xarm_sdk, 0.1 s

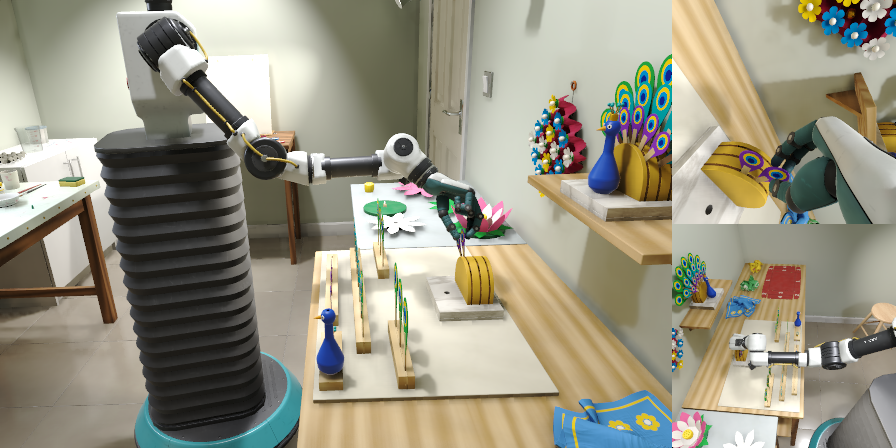R 598 -499 933, -2 -57 -82, 98 -16 8, 11, tips 15 34 125, 25 60 126, 6 60 126, -10 43 57, -22 42 51. Base. Camera 128 -1397 1332, 19 92 -35, 97 -22 -4
arm.set_servo_cartesian([597.6, -498.7, 933.3, 174.4, 34.1, 77.8])
arm.set_gripper_position(101)
arm.move_thumb(14.9, 33.5, 124.7)
arm.move_index(24.8, 59.6, 125.5)
arm.move_middle(6.3, 60.3, 125.9)
arm.move_ring(-10.3, 42.5, 56.6)
arm.move_little(-22.3, 41.6, 51.2)
base.move(0.0, 0.0, 0.0)

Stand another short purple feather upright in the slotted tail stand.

arm.set_servo_cartesian([598.6, -492.5, 948.9, 174.4, 34.2, 77.8])
arm.set_gripper_position(239)
arm.move_thumb(14.9, 26.0, 124.6)
arm.move_index(23.9, 67.8, 125.4)
arm.move_middle(6.2, 68.6, 125.8)
arm.move_ring(-9.9, 40.7, 60.2)
arm.move_little(-21.2, 40.0, 56.3)
base.move(-0.1, -0.2, 0.0)
